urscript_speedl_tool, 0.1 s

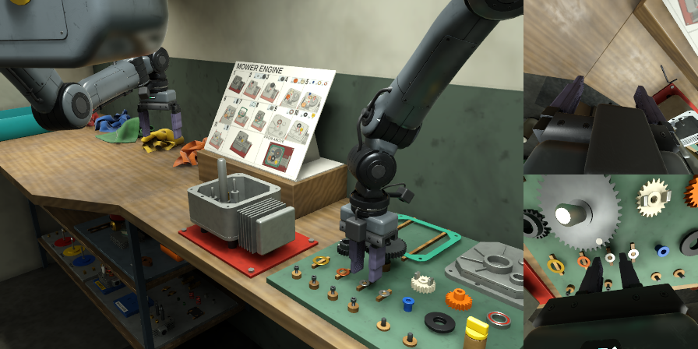R 178 467 744, 0 100 0, 64 0 -76, 32. L -304 328 1286, 0 100 0, 94 0 -35, 94. Base. Camera 521, -1 34 94, 100 4 0

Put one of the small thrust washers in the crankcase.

speedl(in_tool([-0.003, -0.008, 0.071, 0.00, 0.00, 0.00]), a=5) # right
rq_move(169) # right
speedl(in_tool([0.000, 0.000, 0.000, 0.00, 0.00, 0.00]), a=5) # left
rq_move(0) # left
set_base([0.000, 0.000, 0.00])
